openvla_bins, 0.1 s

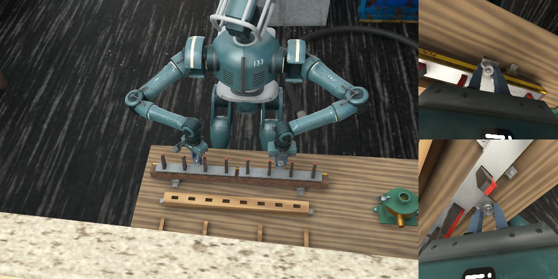R -55 79 1866, 7 62 78, -75 -49 45, 24. L 302 99 1819, 7 62 78, 100 -4 -6, 25. Base. Camera 1589, -7 -62 -78

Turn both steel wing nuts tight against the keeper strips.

128 128 128 128 128 128 0 128 128 128 128 128 128 0 128 128 128
